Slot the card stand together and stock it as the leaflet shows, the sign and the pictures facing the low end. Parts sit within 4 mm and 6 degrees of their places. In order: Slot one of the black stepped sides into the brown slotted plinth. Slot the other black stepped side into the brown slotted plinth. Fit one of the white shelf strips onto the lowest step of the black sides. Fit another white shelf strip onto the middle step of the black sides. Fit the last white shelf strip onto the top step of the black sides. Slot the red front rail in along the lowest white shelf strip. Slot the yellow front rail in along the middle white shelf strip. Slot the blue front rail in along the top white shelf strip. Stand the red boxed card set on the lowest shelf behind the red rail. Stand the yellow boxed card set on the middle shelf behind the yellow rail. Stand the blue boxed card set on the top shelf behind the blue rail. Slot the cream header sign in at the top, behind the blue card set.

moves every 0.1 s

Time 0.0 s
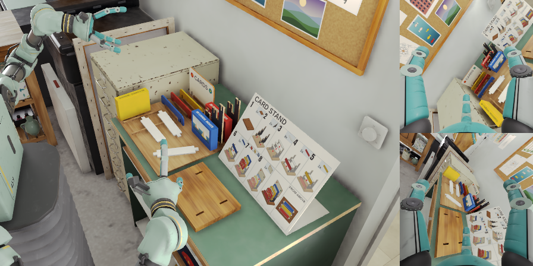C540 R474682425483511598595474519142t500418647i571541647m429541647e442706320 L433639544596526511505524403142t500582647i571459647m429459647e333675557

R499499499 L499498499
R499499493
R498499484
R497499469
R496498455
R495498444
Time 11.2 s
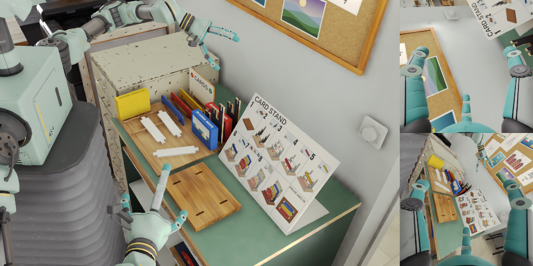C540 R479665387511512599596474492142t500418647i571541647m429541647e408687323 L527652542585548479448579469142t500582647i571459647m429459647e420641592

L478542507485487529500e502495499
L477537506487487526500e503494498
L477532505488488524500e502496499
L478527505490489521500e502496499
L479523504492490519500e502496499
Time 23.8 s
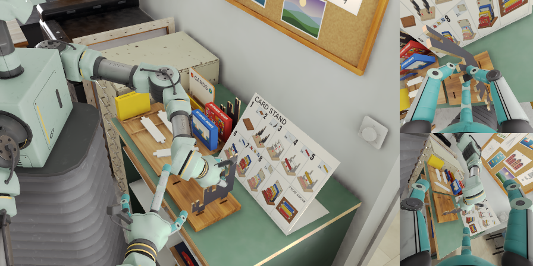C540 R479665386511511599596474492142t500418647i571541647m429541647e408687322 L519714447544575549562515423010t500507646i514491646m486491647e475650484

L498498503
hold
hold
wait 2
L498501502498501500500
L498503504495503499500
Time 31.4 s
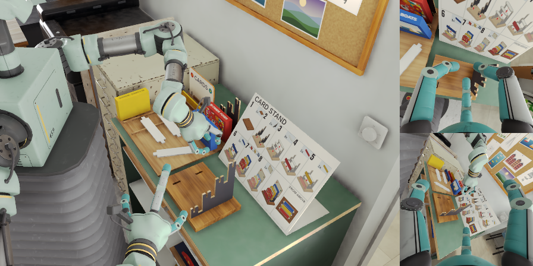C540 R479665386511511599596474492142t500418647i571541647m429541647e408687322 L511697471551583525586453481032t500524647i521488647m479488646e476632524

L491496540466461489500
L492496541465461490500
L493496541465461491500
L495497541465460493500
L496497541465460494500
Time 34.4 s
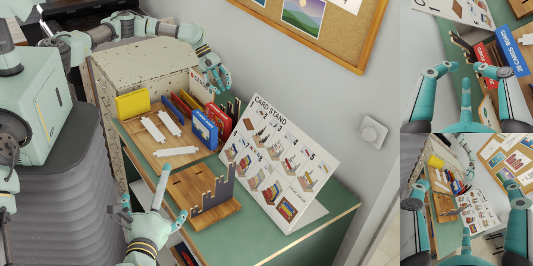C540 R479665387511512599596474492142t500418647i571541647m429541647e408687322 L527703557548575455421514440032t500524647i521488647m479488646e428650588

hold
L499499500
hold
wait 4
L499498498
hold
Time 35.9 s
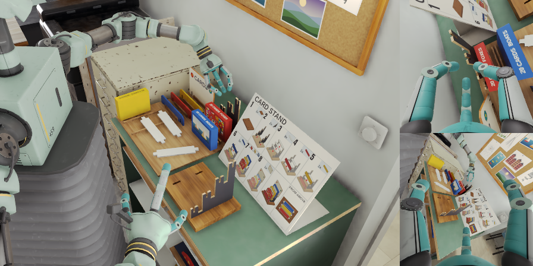C540 R479665387511512599596474492142t500418647i571541647m429541647e408687322 L528705556548575455422513439032t500524647i521488647m479488646e430651587

L511526487
L513529487
L512529486
L508526487e517512488
L504521487
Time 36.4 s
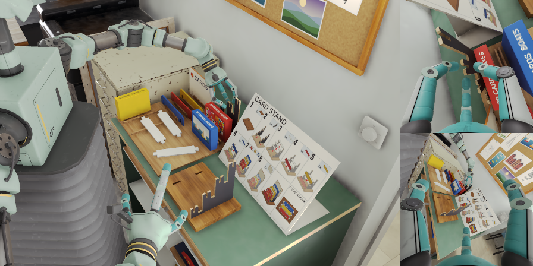C540 R479665387511512599596474492142t500418647i571541647m429541647e408687322 L533716551548575454422513439032t500524647i521488647m479488646e436657582

L500513491
hold
hold
L499499499
hold
hold
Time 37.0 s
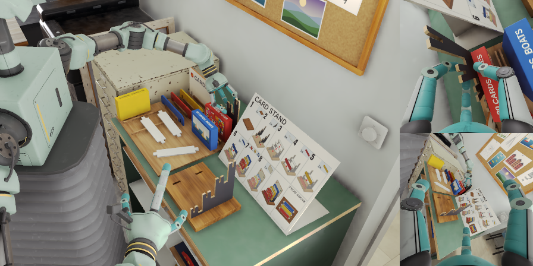C540 R479665387511512599596474492142t500418647i571541647m429541647e408687322 L533720549548575455422513439032t500524647i521488647m479488646e437658581

Lt500490501i493505500m507504501
hold
Lt500488500i494504500m507504500
Lt500487497
Li498501499
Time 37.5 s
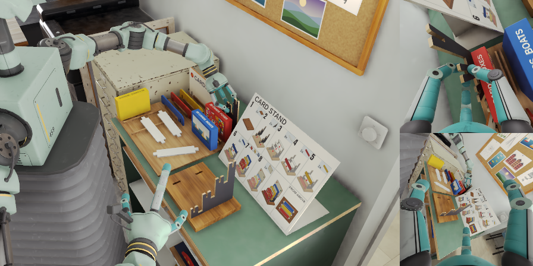C540 R479665387511512599596474492142t500418647i571541647m429541647e408687322 L534720549548575455422513439013t500510647i514491647m486491647e437658581

Lt500489496i497502499m503503499
Lt500486493i497504498m503505498
Lt500484491i496506498m504507498
Lt500483490i496508497m505510497
Lt500482489i496511496m505512495
Lt500482488i496514495m505515494
hold
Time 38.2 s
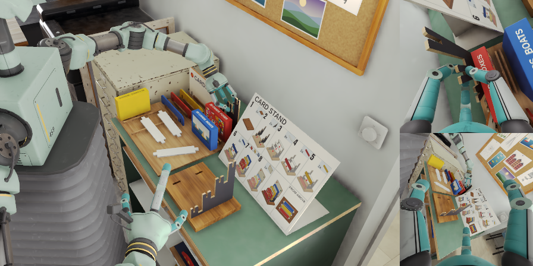C540 R479665387511512599596474492142t500418647i571541647m429541647e408687322 L533720549548575455422513439010t500506646i513490647m486490647e437658581

hold
L499492500t500497498i500504499m500504499
L499484500t500495497i500506499m501506499
L498472500t500493496i500508499m501508498
L498462500t500490495i499510498m502510497
L498446500t500488493i498511497m502511496
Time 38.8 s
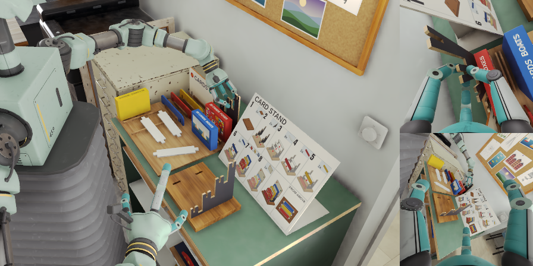C540 R479665387511512599596474492142t500418647i571541647m429541647e408687322 L533713549548575455422513439012t500508646i514491647m486491647e436655583

L497436499501501499500t500485492i498512496m503512495
L489435494507507496500
L479443489513513492500
L472460484522522487500t500494498i499500500m501500501
L470476482529530483500t500490495e483486510
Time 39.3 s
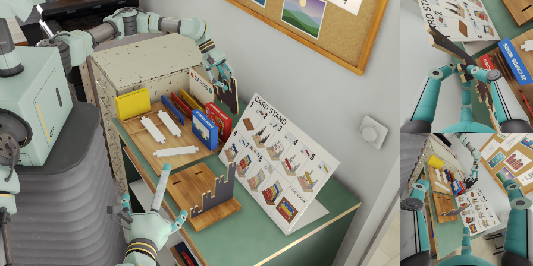C540 R479665387511512599596474493142t500418647i571541647m429541647e408687322 L529691546549577458417526451011t500509647i514492647m486492646e431646587

L472488481533535481500t500487492i499501499
L474493480535537481500t500485491i499504498m503504499
L475496480536538483500t500485491i499508498m503508498
L476497478537539485500i499513497m504512496
L477498478537539486500
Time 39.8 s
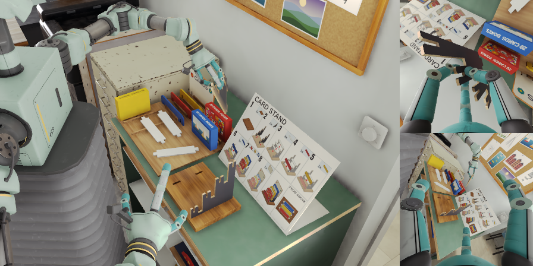C540 R479665387511512599596474493142t500418647i571541647m429541647e408687322 L518688539551581472419556516011t500505645i514488647m486488648e426643589

L478498477536539487500
L478499476536540489500t500499500i499505499m500505498
L479500475537540491500i498508499m500508497
L480501475537540493500t500497499i498511498m500511496
L482502474537540494500t500493496i497512497m501512495
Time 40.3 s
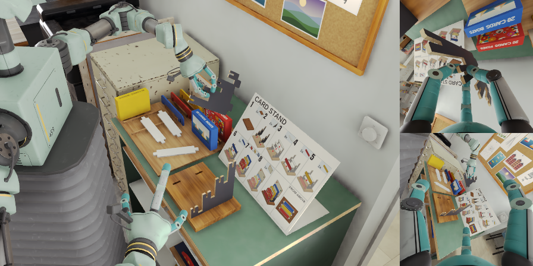C540 R479665387511512599596474492142t500418647i571541647m429541647e408687322 L510689529552584486456540580012t500509647i513491647m486492647e430642587

L483502474537540496500t500489494i498512496m502511496
Re502500501 L483503473537541497500t500484491m503509497e529492482
L484503472537541499500
L485504472537541500500
L487504472537541502500
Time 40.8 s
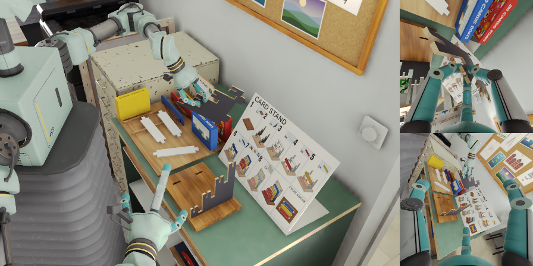C540 R479665387511512599596474492142t500418647i571541647m429541647e408687322 L504690519552586501511492599011t500511647i513494646m486494646e440639581

L488505472537541503500
L489506471537540505500
L489507471537540507500
L491507471537540508500
L492508471536540510500
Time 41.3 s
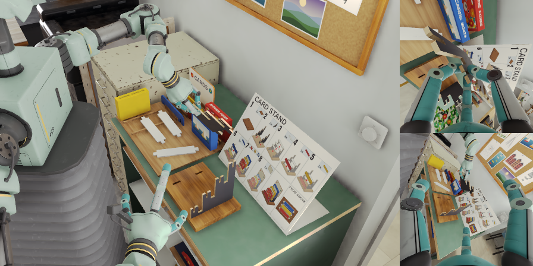C540 R479665387511511599596474492142t500418647i571541647m429541647e408687322 L499694507551585517562451561011t500510647i513494646m486494646e456635566

L493508471536540512500
L494509471536539513500
L495510472536539515500
L496511472535539516500
L497512472535538518500
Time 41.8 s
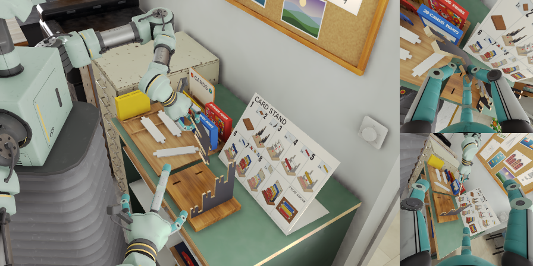C540 R479665386511511599596474492142t500418647i571541647m429541647e408687322 L498698496548582532587452490011t500510647i513494646m486494646e469631545

L498514473534538520500
L499516474534537521500e518514450
L500518475533536522500
L500523477529533521500
L501527480524527519500
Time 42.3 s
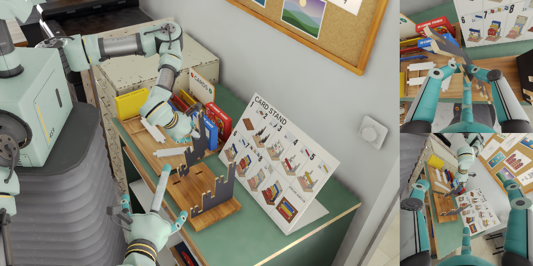C540 R479665386511511599596474492142t500418647i571541647m429541647e408687322 L497704486545577544577491437011t500510647i513494646m486494646e476636525

L501527486516518513500
L500524492509510507500
L499515498
hold
hold
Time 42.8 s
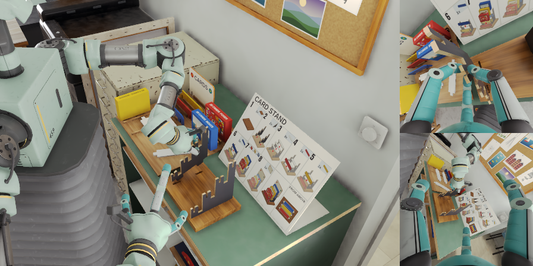C540 R479665386511511599596474492142t500418647i571541647m429541647e408687322 L498714482544575550562515423011t500510647i513494646m486494646e478644518

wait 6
L499499502
hold
L499499502
hold
hold
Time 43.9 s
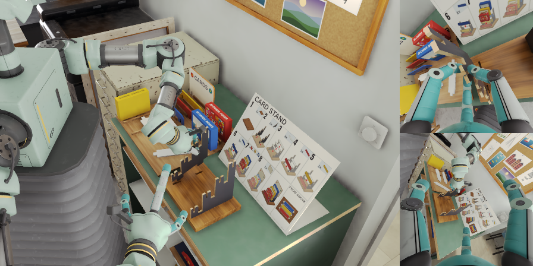C540 R479665386511511599596474492142t500418647i571541647m429541647e408687322 L498714482544575549562514423011t500510647i513494646m486494646e478644518

L498498502498502500500
L498497504494504501500
L497496505490506502500
L497496506487508502500
L497497506486509501500
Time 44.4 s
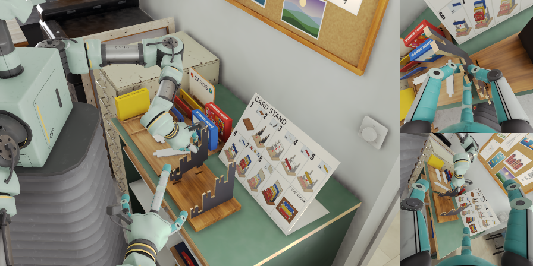C540 R479665386511511599596474492142t500418647i571541647m429541647e408687322 L498713483545581538556507418011t500510647i513494646m486494646e476647526

L498498506486508501500e485528541
L498498505489507501500
L499499504492505500500
L499499503496503500500
hold
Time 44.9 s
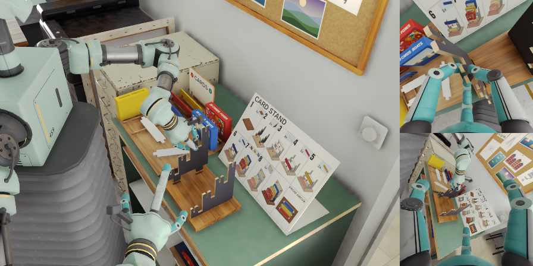C540 R479665386511511599596474492142t500418647i571541647m429541647e408687322 L498714484547585524549497413011t500510647i513494646m486494646e471655539

hold
hold
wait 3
L498502501499500500500
L498506501
hold
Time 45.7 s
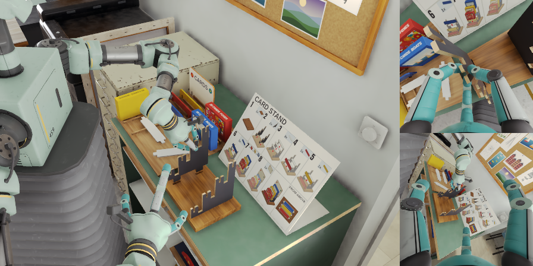C540 R479665386511511599596474492142t500418647i571541647m429541647e408687322 L497715484547585523549496413011t500510647i513494646m486494646e471656540

L498503501
hold
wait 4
L499499500
L499500500
L499501500
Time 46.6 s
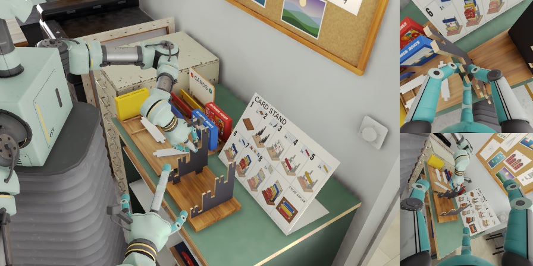C540 R479665386511511599596474492142t500418647i571541647m429541647e408687322 L497716484547585523549496413011t500510647i513494646m486494646e471657540

L499502501
L499502501
L499502501
L499503501
L498503501
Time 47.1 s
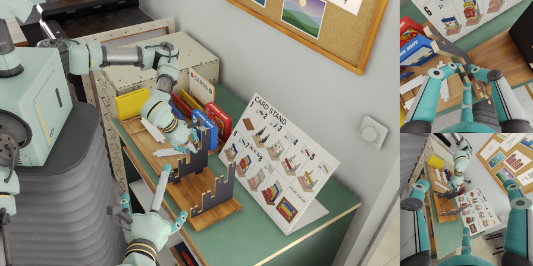C540 R479665386511511599596474492142t500418647i571541647m429541647e408687322 L497717484547585523549496413011t500510647i513494646m486494646e471658540

hold
hold
hold
hold
L499502501
L499505501
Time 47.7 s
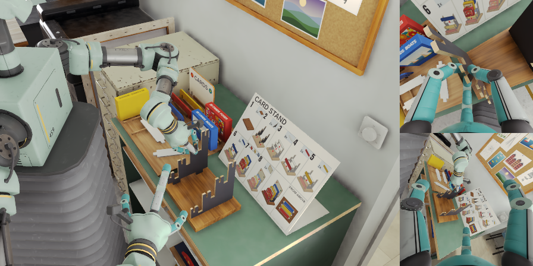C540 R479665386511511599596474492142t500418647i571541647m429541647e408687322 L497718484547585523549496413011t500510647i513494646m486494646e470659540

L499508501
L499509501
L499508501
L499506501
hold
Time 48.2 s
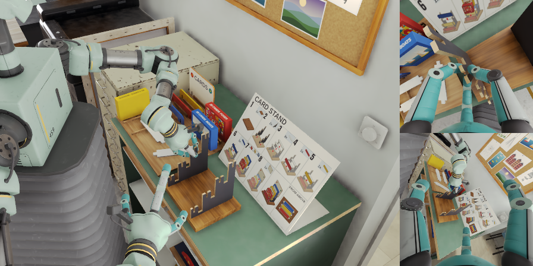C540 R479665386511511599596474492142t500418647i571541647m429541647e408687322 L497722484547585523549496413011t500510647i513494646m486494646e470662540

hold
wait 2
Lt500497498i500499500m500499500
L499501502t500501500i499500500m500501500
L498501502t500502500i501500500m498500500
L498500503t500503500i503500500m497500500
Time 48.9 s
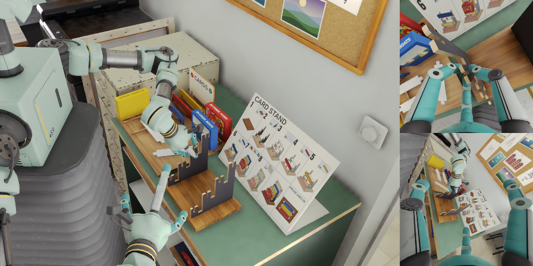C540 R479665386511511599596474492142t500418647i571541647m429541647e408687322 L497722484547585523549496413013t500513648i513493647m486493646e470662540

L497499504t500503500i504499500m496499500
L497499504t500510499i508496500m492496500
Lt500511499i508495500m492494500
Lt500508499i504497500m496496501
Lm500498501
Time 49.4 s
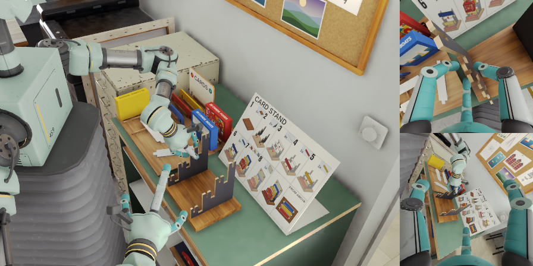C540 R479665386511511599596474492142t500418647i571541647m429541647e408687322 L497722485547585523549496413033t500524647i521488646m478488646e469663541

hold
hold
hold
hold
hold
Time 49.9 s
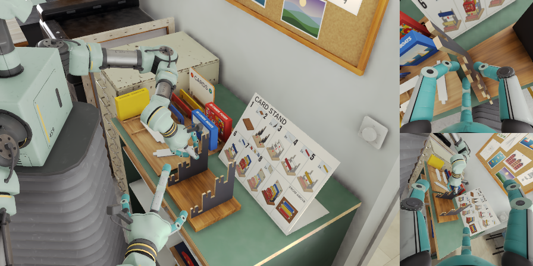C540 R479665386511511599596474492142t500418647i571541647m429541647e408687322 L497722485547585523549496413032t500524646i521488646m479488647e469663541

L499497501t500501500i501499500m499499500
L499492501t500509500i508495500m492495500
L499484501t500518500i515491500m484491500
L499471501t500518500i516491500m484491500
L497459502499500500500i511493500
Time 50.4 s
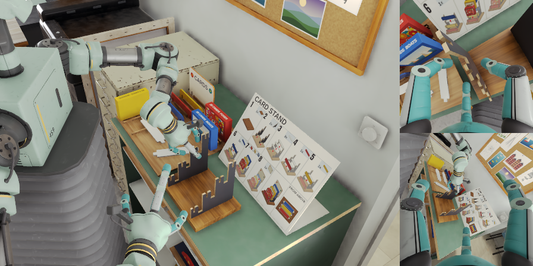C540 R479665386511511599596474492142t500418647i571541647m429541647e408687322 L497717485547585523549496413066t500542647i535480647m465480647e470659541

L492448506497496499500
L485444512494490499500
L477456520488477497500e495458519
Re503499501 L473473526481465496500e488469525
L472488530477456495500e485480529
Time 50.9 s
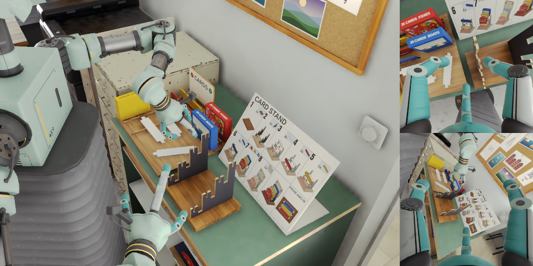C540 R479665386511511599596474493142t500418647i571541647m429541647e408687322 L490700491544587522570482431072t500544646i538478647m462478647e469641546

Re503502502 L474496531476452495500e483486531
L476499531476451495500e481490530
L477502531477450495500e479494533
L478502531477449495500e476496534
L479503532478449495500e474499533
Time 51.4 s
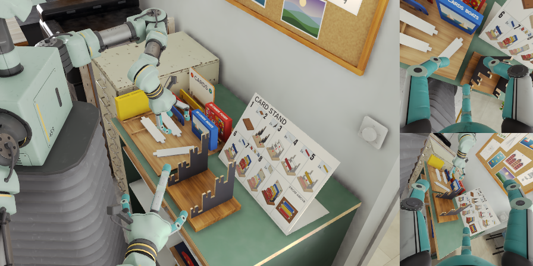C540 R479665386511511599596474492142t500418647i571541647m429541647e408687323 L481701503536591520593463500072t500544646i538478647m462478647e461636560

L481504533479448495500e472501534
L483505534480448496500
L484506534481448496500
L486507535482448496500
L487508535483447496500
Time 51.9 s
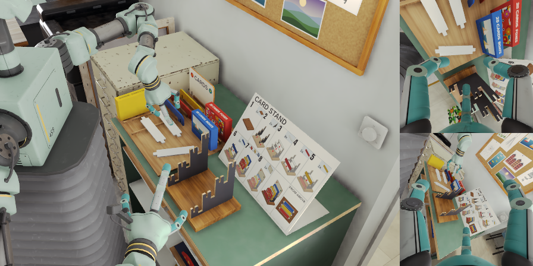C540 R479665387511511599596474492142t500418647i571541647m429541647e408687322 L474703517528594517564468570072t500544646i538478647m462478647e449637574

L488509535484447497500
L490510535485447497500
L491511535486447497500
L493512535486446497500
L494513534487446498500
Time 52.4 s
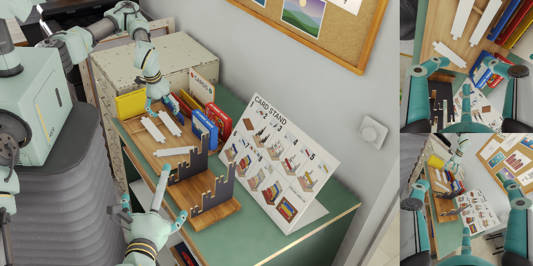C540 R479665387511511599596474492142t500418647i571541647m429541647e408687323 L471708531520597515495486599072t500544646i538478647m462478647e434640585

L496513534488446498500
L497514534490446498500
L498515534491446498500
L499516534492445498500
L500517533492445499500
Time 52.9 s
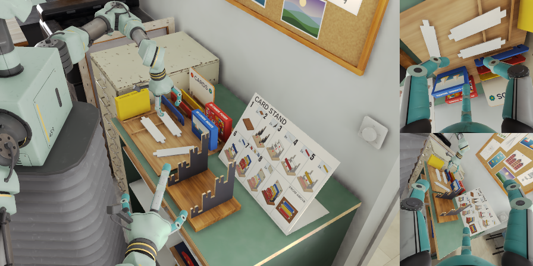C540 R479665387511512599596474492142t500418647i571541647m429541647e408687323 L470715544511599513427499568072t500544646i538478647m462478647e422642591

L501518532493445499500
L502520530494445499500
L504522529495445499500
L505524527496445500500
L505526525497446500500
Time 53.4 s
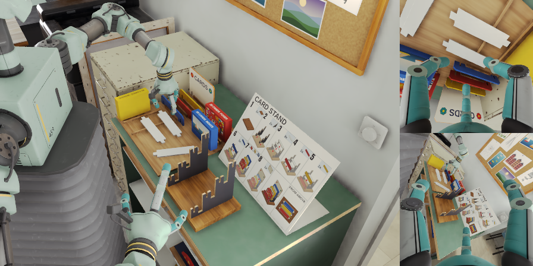C540 R479665387511512599596474492142t500418647i571541647m429541647e408687323 L471724556502599510400502497072t500544646i538478647m462478647e417645593

L504529521498450500500
L504530518499457500500e510506496
L502528513500469500500e510506496
L502523508500482500500e510505496
L500516504500491500500e507505497
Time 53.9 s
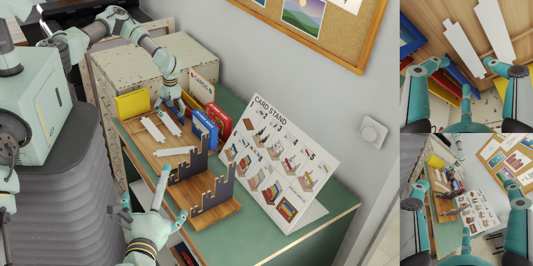C540 R479665387511512599596474492142t500418647i571541647m429541647e408687323 L473735562497600508413501450072t500544646i538478647m462478647e420647592

Le505502498
hold
hold
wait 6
L499498499
L499498498
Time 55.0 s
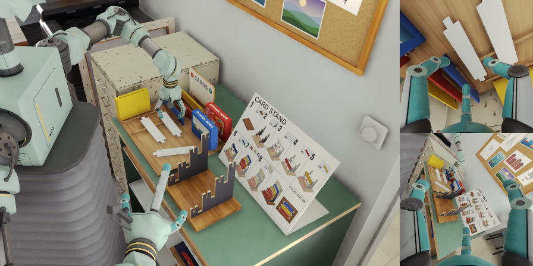C540 R479665387511512599596474492142t500418647i571541647m429541647e408687323 L473737563497600508414501448072t500544646i538478647m462478647e420648591

hold
hold
hold
L499507499
L499515499
L499523499
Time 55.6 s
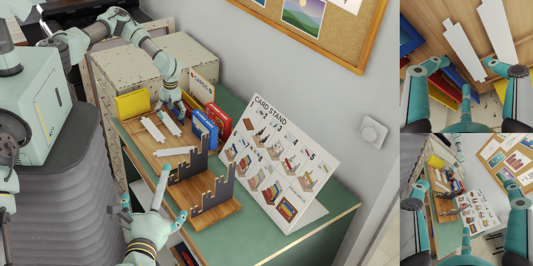C540 R479665387511512599596474492142t500418647i571541647m429541647e408687323 L473739562497600508415501448072t500544646i538478647m462478647e421648591

L499527499
L499527499
L499524499
L499516499
L499507500
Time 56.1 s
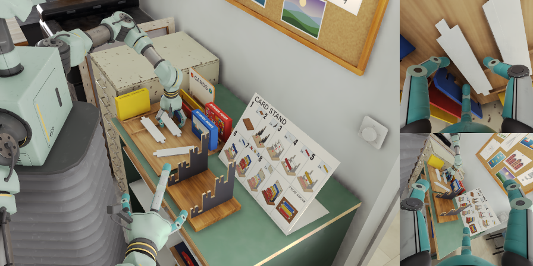C540 R479665387511512599596474492142t500418647i571541647m429541647e408687323 L473749562496600508415501448072t500544646i538478647m462478647e425652589

hold
hold
hold
hold
Lt500492500i493504500m507504500
Lt500488500i490506500m510506500
